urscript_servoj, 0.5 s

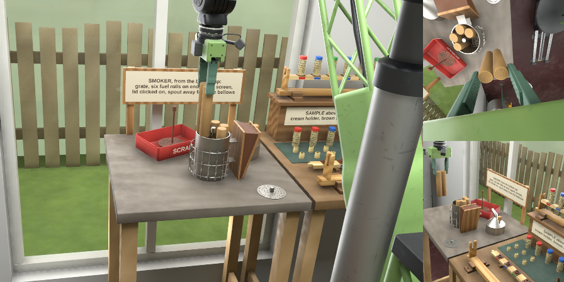R joints -13 23 100 0 58 -82, 762 163 305, 0 1 -100, -100 -8 0, 56. Torso joints 575. Base. Camera -446 497 681, 88 -27 -39, -25 -96 9
servoj([-0.2263, 0.3940, 1.7431, 0.0061, 1.0036, -1.4278])
rq_move(118)
set_torso([0.575])
set_base([0.000, 0.000, 0.0000])

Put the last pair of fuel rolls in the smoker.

servoj([-0.1812, 0.4590, 1.6240, -0.0018, 1.0588, -1.7910])
rq_move(125)
